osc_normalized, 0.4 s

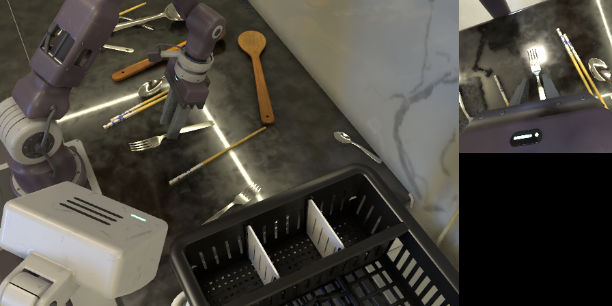R 368 97 42, -38 1 -92, 5 100 -1, 34. Camera 166 -632 881, 27 57 -78, 90 -43 -1

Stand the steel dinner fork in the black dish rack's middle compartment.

[0.005, 0.011, -0.020, 0.000, 0.000, 0.000, 0.38]
